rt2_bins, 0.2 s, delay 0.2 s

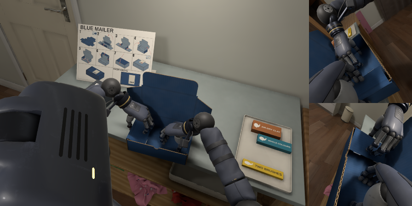R 520 -34 817, -3 1 -100, 19 98 1, 51, tips 15 14 124, 21 80 125, 4 80 125, -12 81 122, -27 83 109. L 511 105 861, 1 -3 -100, -14 99 -3, 48, tips 16 -8 125, 21 -68 124, 4 -75 125, -13 -70 121, -27 -72 109. Base. Camera -27 -184 1601, 67 28 -69, 40 -92 1

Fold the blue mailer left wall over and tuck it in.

0 128 128 128 128 128 128 125 128 128 128 128 128 128 128 128 128 128 128 128 128 128 128 128 130 120 133 128 129 148 127 124 127 128 132 128 128 132 128 128 128 128 128 131 128 128 128 128
